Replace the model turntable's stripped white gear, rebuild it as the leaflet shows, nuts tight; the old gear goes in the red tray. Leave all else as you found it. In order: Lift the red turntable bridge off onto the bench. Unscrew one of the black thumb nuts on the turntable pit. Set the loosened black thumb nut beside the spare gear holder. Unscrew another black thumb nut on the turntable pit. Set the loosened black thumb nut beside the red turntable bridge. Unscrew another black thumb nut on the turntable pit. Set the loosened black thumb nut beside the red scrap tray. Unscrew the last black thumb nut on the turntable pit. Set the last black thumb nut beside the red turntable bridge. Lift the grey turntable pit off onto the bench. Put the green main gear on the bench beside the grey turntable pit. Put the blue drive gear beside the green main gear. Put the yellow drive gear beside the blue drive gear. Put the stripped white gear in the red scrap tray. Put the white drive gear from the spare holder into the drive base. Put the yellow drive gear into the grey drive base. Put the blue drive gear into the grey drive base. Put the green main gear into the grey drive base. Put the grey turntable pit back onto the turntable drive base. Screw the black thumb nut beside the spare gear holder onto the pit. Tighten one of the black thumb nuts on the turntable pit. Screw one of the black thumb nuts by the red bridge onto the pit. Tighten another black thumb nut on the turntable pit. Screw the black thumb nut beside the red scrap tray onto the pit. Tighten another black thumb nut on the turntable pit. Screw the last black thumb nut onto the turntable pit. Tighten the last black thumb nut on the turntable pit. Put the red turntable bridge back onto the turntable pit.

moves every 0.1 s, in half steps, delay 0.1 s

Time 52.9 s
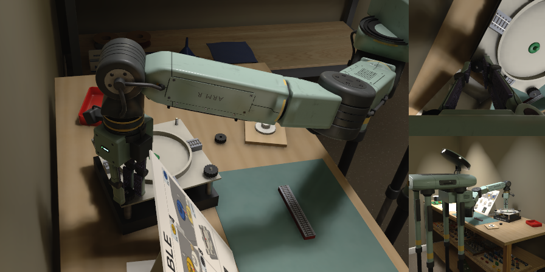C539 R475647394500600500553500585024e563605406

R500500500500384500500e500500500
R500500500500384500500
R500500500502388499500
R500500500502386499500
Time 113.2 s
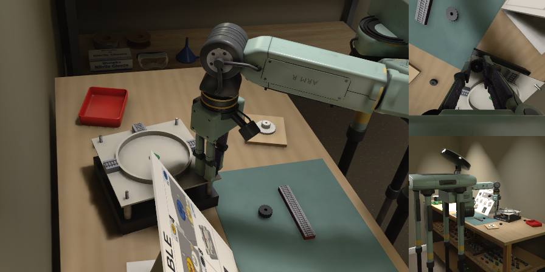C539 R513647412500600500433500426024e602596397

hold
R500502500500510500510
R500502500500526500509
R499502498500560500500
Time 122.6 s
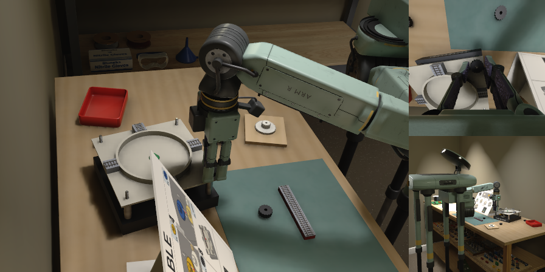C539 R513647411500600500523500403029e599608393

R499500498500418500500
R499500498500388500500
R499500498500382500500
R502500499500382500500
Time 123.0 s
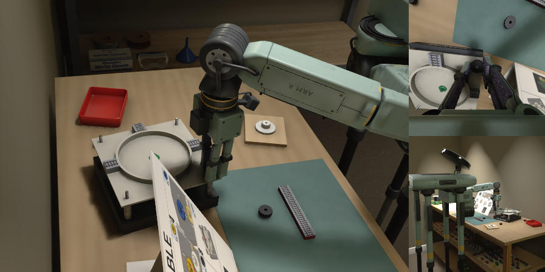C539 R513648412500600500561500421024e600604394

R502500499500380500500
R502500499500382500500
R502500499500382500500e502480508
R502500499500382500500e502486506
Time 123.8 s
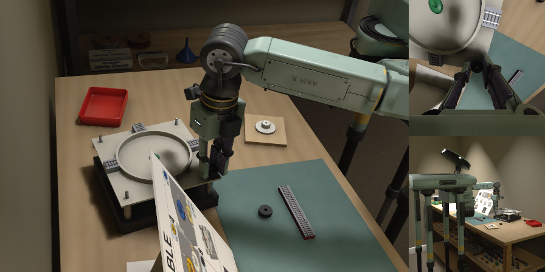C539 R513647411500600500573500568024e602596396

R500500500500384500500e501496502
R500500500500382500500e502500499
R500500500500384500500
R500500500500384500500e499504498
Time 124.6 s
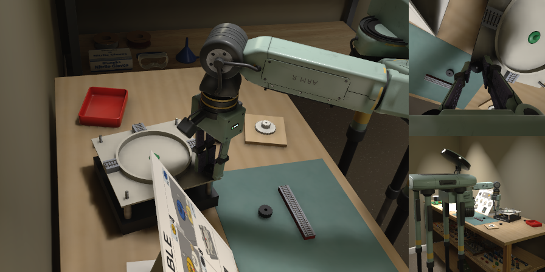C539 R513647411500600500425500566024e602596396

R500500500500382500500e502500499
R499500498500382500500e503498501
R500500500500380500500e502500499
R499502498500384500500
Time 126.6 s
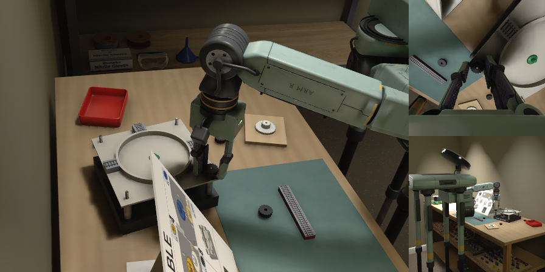C539 R513647411500600500415500552033e600604394

R500500500500612500500e497506499
R500502500500614500500e503496501
R500500500500612500500
R500498500500614500500e503494501
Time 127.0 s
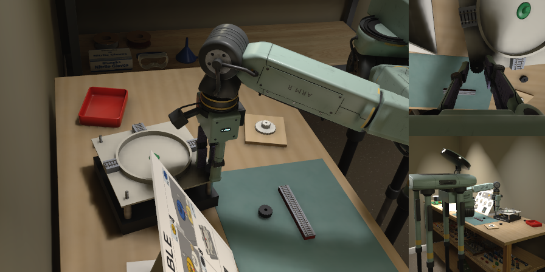C539 R513648411500600500479500598033e600605393

R500500500501612502500e503494501
R499500498501614502500
R500500500500614500500e502502499
R498502501500614500500e499494503
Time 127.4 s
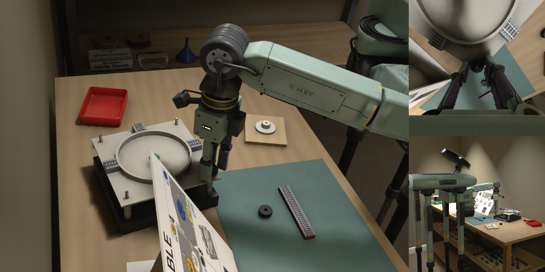C539 R513647411500600500555500584033e600605393

R500500500500614500500
R500500500500616500500e500498500
R500500500500614500500e500498500
R500500500500614500500e500500500
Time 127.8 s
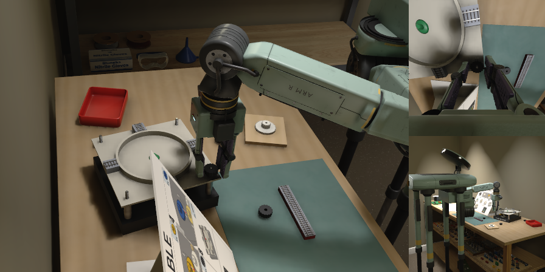C539 R513648411500600500598500518033e600605393

R500500500500614500500e501496502
R500500500500614500500
R501498502500614500500e499508498
R501500502500612500500e503496501
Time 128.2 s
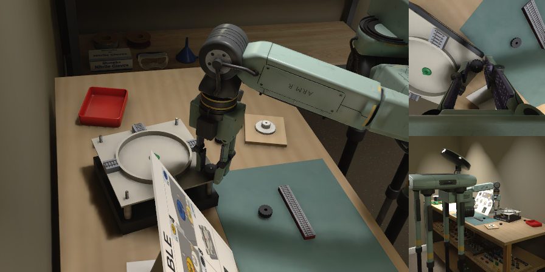C539 R513647411500600500581500442033e600605394

R500500500500608500467
R500500500500578500500
R500500500500540500500
R500502500500474500500
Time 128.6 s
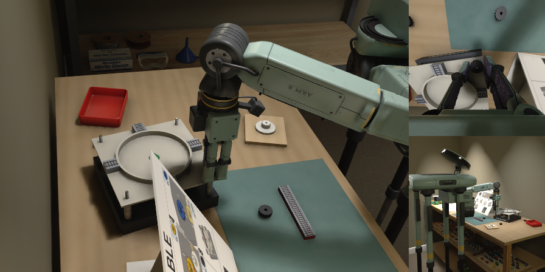C539 R513647411500600500524500403028e599606393

R501500497500418500500e509470508
R499500498500388500500
R500500500500382500500
R500500500500380500500
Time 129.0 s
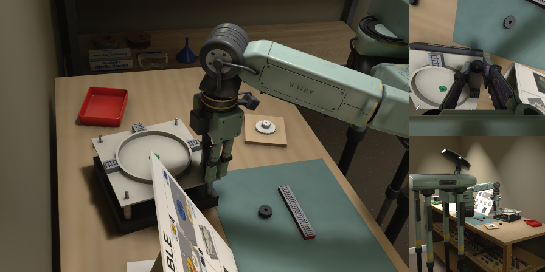C539 R513647411500600500561500421024e600602394

R502500499500384500500
R502500499500382500500e504478507
R501500497499382498500e501490504
R500500500500380500500e497504499
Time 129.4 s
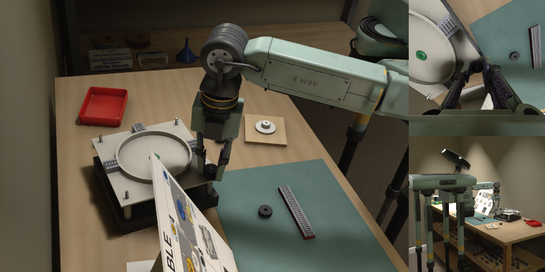C539 R513647411500600500600500492024e602596396

R500500500500384500500e499504498
R500502500502384499500e501494502
R502502499500382500500e500500500
R500502500500382500500
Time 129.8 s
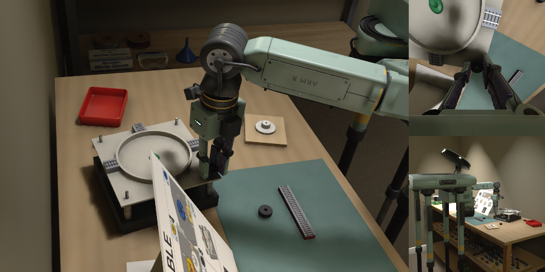C539 R513647411500600500573500569024e602596396

R500502500502382499500e499506498
R500502500500380500500e500500500
R500502500500382500500e498514494
R502502499500384500500
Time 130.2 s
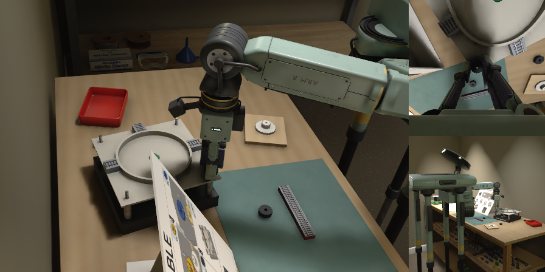C539 R513647411500600500498500600024e602596397

R500502500502382499500e497504499
R500502500500380500500e500500500
R500502500500382500500e500500500
R500502500500382500500e500500500
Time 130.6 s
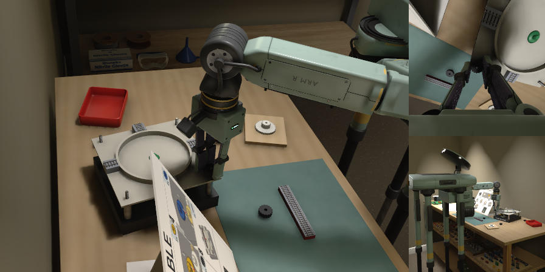C539 R513647411500600500425500567024e602596396

R500502500500382500500e500502500
R500502500500384500500e499506498
R500502500500384500500e501496502
R500502500500382500500e499504498
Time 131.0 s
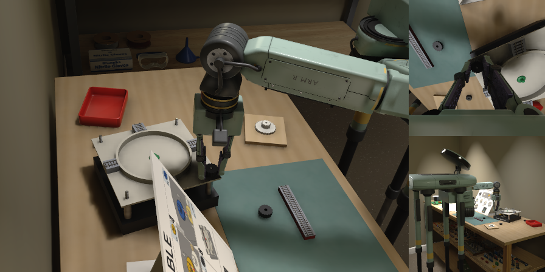C539 R513647411500600500401500489024e602596396

R500500500500390500500e500500500
R500498500500430500500
R500496500500470500500
R499494498
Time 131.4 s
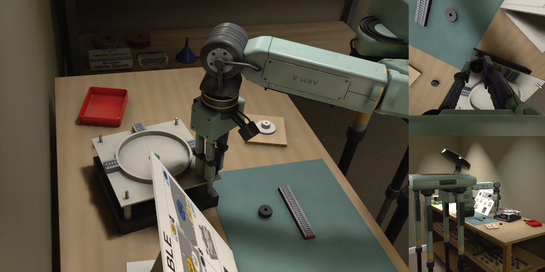C539 R513647411500600500431500427024e602595397

hold
hold
R500500500
R500498500
R500486500
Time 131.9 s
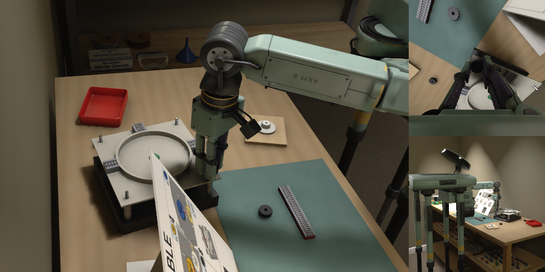C539 R513647411500600500433500425024e602595397

R502472499500504500500
R509466503500518500500
R517470507500534500500
R525482513500554500500
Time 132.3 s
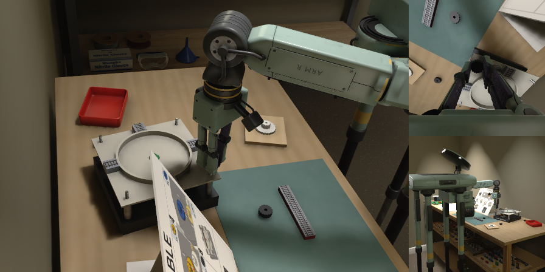C539 R514641412500600500428500431024e602593397

R532492515500570500500
R537500515499578498500
R537502515501580497500e520536485
R534506514501582497500
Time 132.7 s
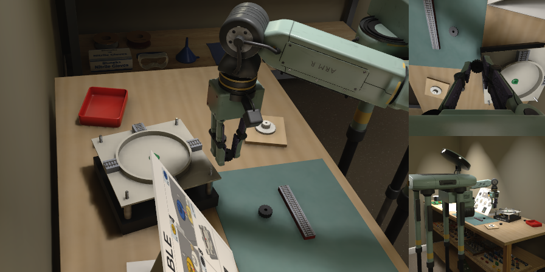C539 R521640415500600500403500474024e607596396

R532512513500580500500
R529516512500580500500e527510498
R529520512500580500500e527510498
R527522510499580498500e528498501
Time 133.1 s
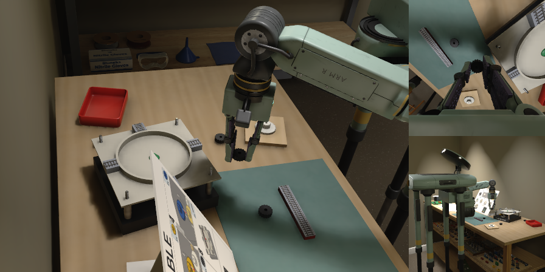C539 R527642417500600500404500530024e611602394

R527528510500582500500e527508500
R525528511502580499500e522518497
R523530512502580499500e527512498
R522532510500578500500e521510499
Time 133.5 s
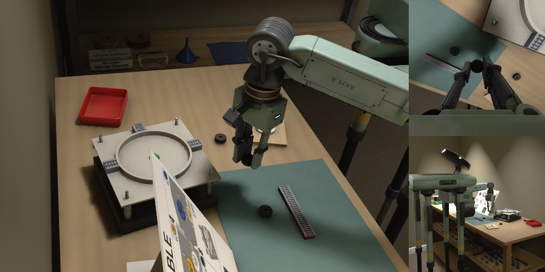C539 R533648420500600500436500577024e617604394

R522534510500580500500e520522496
R522536510500582500500e523516499
R521538508500582500500e521516499
R519544506500578500500
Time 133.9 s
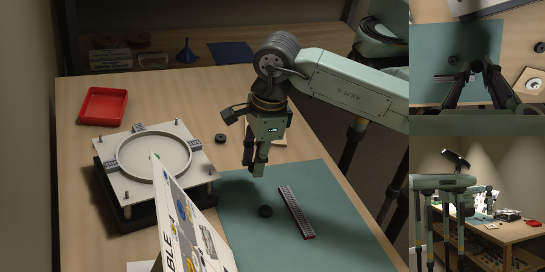C539 R537655422500600500488500599024e621607393

R515550506500572500500
R508550504500558500500
R505542503500540500500
R503532501500520500500
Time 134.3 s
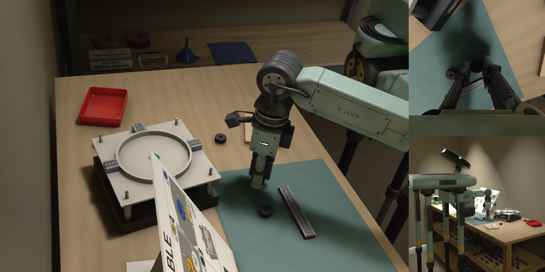C539 R540665423500600500534500594024e624615392

R500520500
R500510500
R500504500500500500500
R500502500
hold
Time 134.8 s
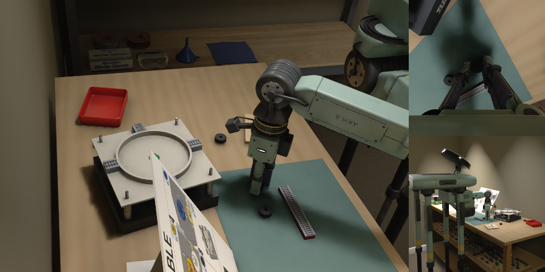C539 R540668423500600500539500592024e624618392

R500502500500500500514
hold
hold
hold
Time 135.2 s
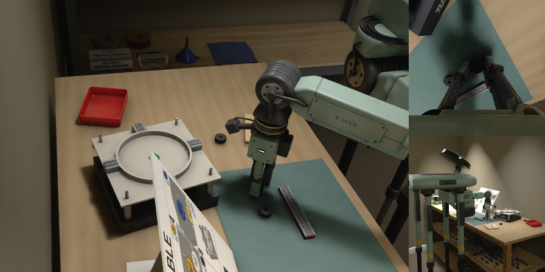C539 R540668423500600500539500592034e624618392

R500494500
R496466499
R489436497500500500486
R472414490e477422512
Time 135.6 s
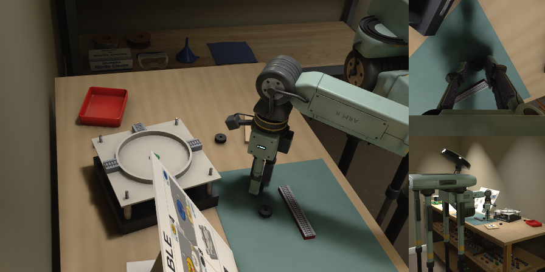C539 R539664423500600500539500592038e624617392

R453406486500498500500e459414516
R432412480e439430514
R419424478500498500500
R407440474500498500500
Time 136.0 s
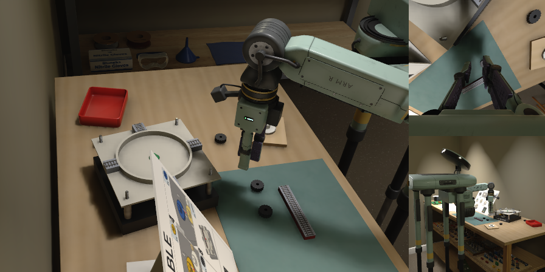C539 R529646419500600500538500592024e616603394

R400456470500498500500
R393472470500496500500
R390482467
R388488467
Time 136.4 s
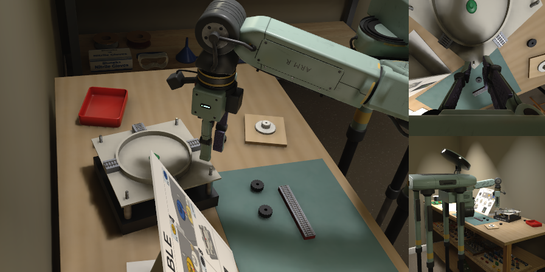C539 R508637413501600501536499593024e597597396

R391490468499498503500
R395490469
R402492471496498501500
R432508480496498501500
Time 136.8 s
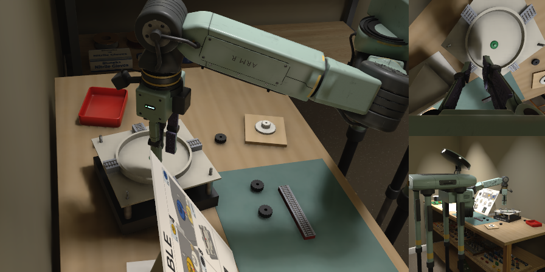C539 R487635407501600501535498594024e576597402

R460520488
R487522492
R495514497
R500508500
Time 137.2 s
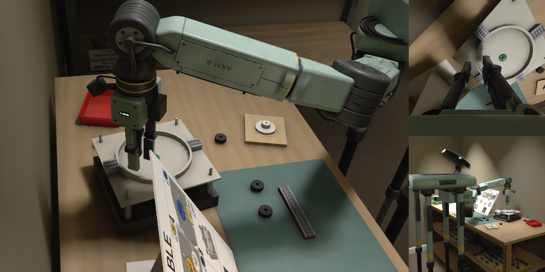C539 R479637405500600500534500594024e566599406

R500504500
hold
hold
R500520500
R500540500
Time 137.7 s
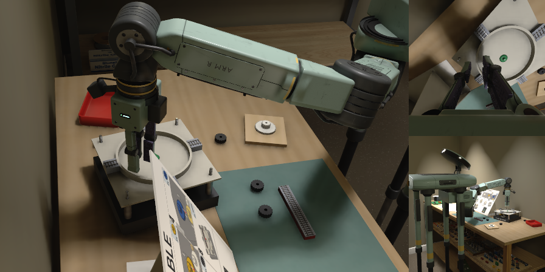C539 R479638405500600500534500594024e567599406

R500546500
R500536500
R500526500
R500520500
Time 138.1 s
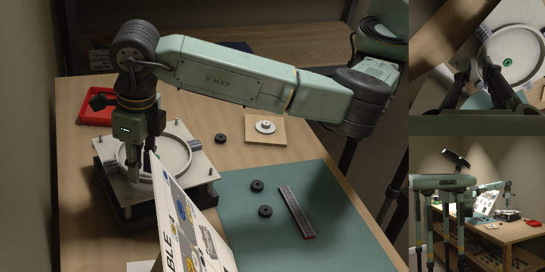C539 R479646405500600500534500594024e568603404

R500512500
hold
hold
R500500500500500500476
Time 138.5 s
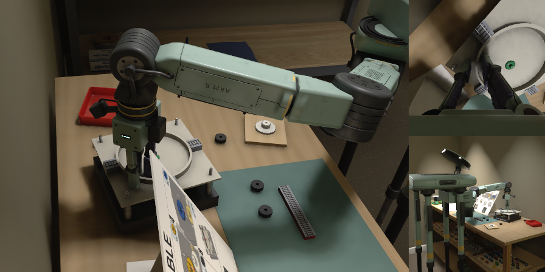C539 R479649405500600500534500594024e568604404

hold
hold
hold
hold
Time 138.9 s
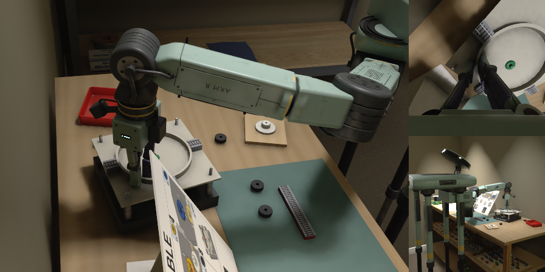C539 R479649405500600500534500594008e568604404

hold
hold
hold
hold
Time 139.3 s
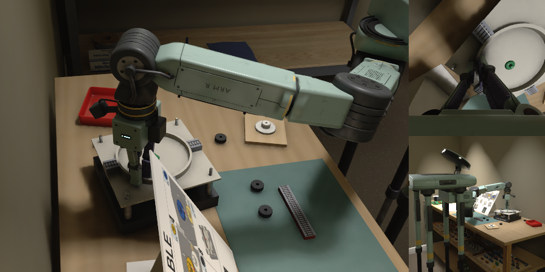C539 R479649405500600500534500594007e568604404

R500494500
R500488500
R500478500
R500470500
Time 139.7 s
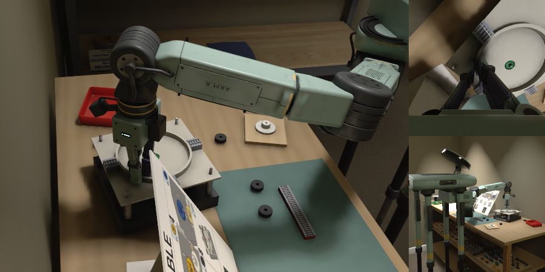C539 R479647405500600500534500594007e568603404

R500466500
R500466500502500499500
R500478500
hold
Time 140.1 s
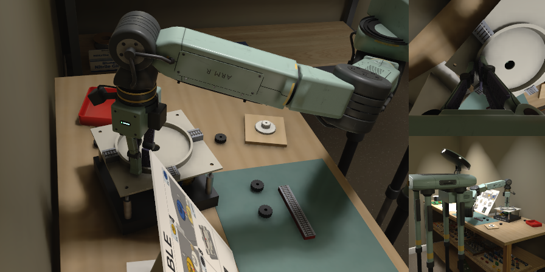C539 R479641405500600500534500594007e567601405

hold
hold
R513492527
R527484556502502499500
R540486584500504500500
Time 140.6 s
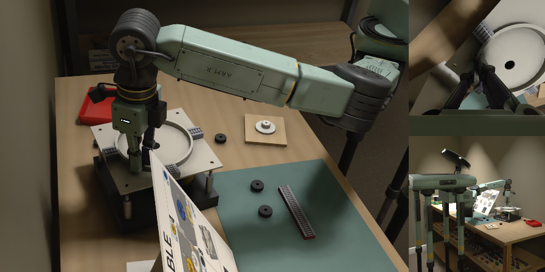C539 R480641406500600500534500594007e568600405

R547494598502506499500
R551500605502506499500
R552498607504506499500
R552498607503506497500
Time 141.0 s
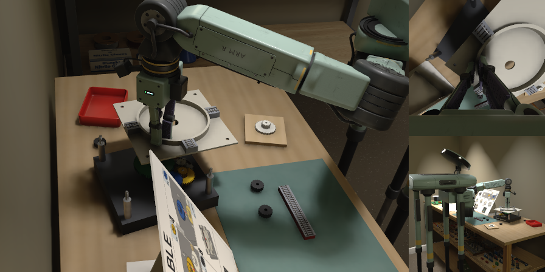C539 R488639425499600499537501593007e574597403

R550498608503506497500
R551500605501506497500
R552500607502506499500
R552500607504506499500
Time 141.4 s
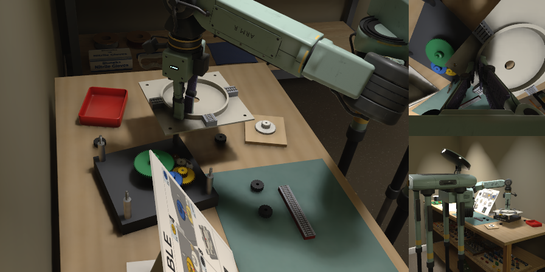C539 R499639447500600499541501591007e577594404

R550498608504504499500e481492513
R549500606504504499500e462512512
R550500608502506499500e455512517
R549500604501506497500e456496525
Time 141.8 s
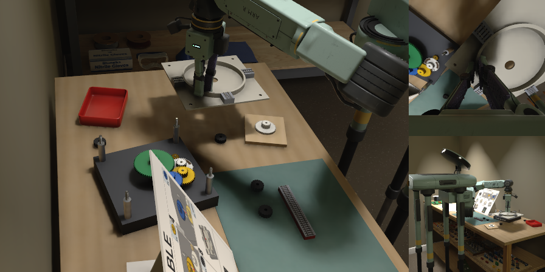C539 R509639469499600500544500590007e573592406

R549500606501506497500e447500530
R548504602504506499500e439512533
R546514596504506499500e443508538
R533530569502504499500e461504528
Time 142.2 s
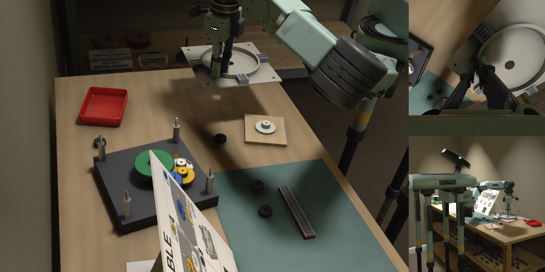C539 R519640490500600500548500588007e562593412

R521550544502504499500
R506562519
R502568506
R500568500
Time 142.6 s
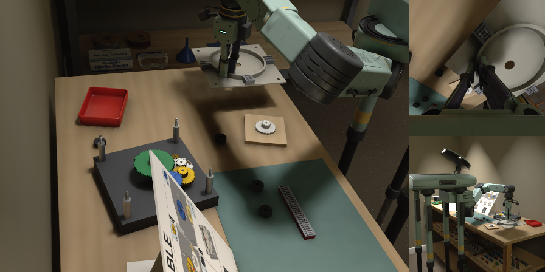C539 R524649500500600500550500587007e556594416

R500568500
R500562500500502500500
R500550500
R500534500
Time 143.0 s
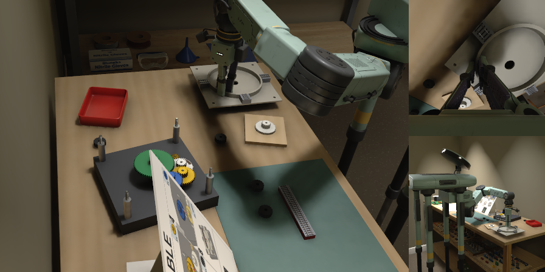C539 R524663500500600500550500586007e553600415

R500522500502500499500
hold
hold
hold
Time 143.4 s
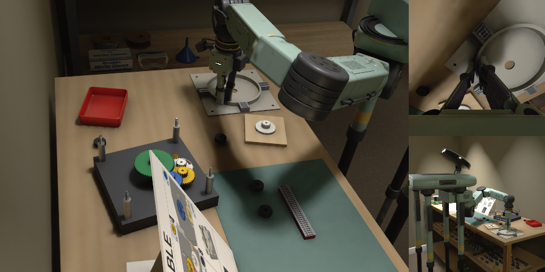C539 R524668501500600501551499586007e553602415

R502502499500500500517
hold
R500500500
hold
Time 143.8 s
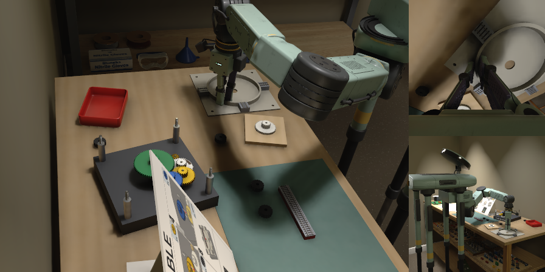C539 R524668501500600500551499586014e553602415

hold
hold
R498482494500500500507
R494450487
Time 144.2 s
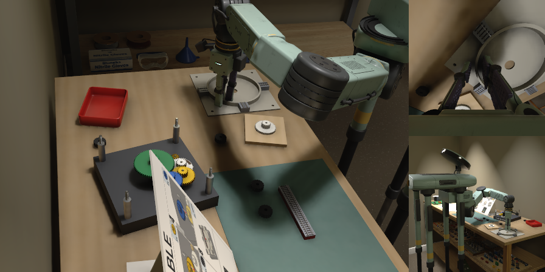C539 R524668501500600501551499586024e553602415

R483428468
R470430440
R457438415
R454446404500500500500
